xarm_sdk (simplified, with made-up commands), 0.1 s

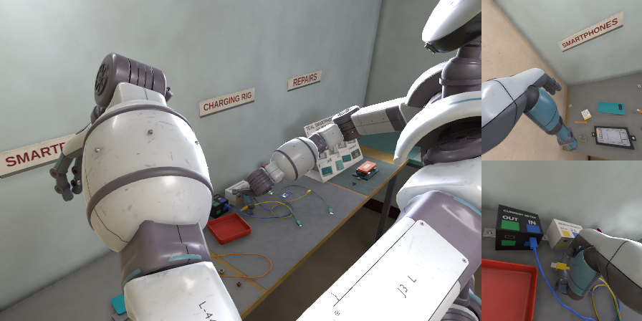R 647 -296 11, 5 -6 -100, 59 -80 8, 4, tips 24 38 133, 27 70 136, 9 54 83. L 622 414 488, 0 0 -100, -99 -17 1, 119, tips 22 14 152, 30 -130 154, 6 -130 154. Base. Camera 137 771 825, 41 -80 -44, -89 -46 0
right.set_servo_cartesian([647.0, -296.1, 11.0, 175.6, -0.2, 36.2])
right.set_gripper_position(27)
right.move_thumb(23.9, 38.2, 132.7)
right.move_index(27.5, 70.5, 135.7)
right.move_middle(8.6, 54.4, 83.0)
left.set_servo_cartesian([621.7, 413.9, 488.2, 179.7, -0.2, -80.3])
left.set_gripper_position(850)
left.move_thumb(21.5, 13.7, 151.9)
left.move_index(29.9, -129.6, 153.6)
left.move_middle(5.8, -130.1, 154.5)
base.move(0.0, 0.0, 0.0)

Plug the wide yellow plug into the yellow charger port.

right.set_servo_cartesian([642.2, -299.3, 31.2, 175.6, -0.2, 36.3])
right.set_gripper_position(0)
right.move_thumb(25.2, 43.7, 131.3)
right.move_index(28.4, 64.9, 133.2)
right.move_middle(8.6, 54.4, 79.6)
left.set_servo_cartesian([621.0, 414.0, 488.1, 179.7, -0.2, -80.3])
base.move(-0.1, 0.0, 0.0)
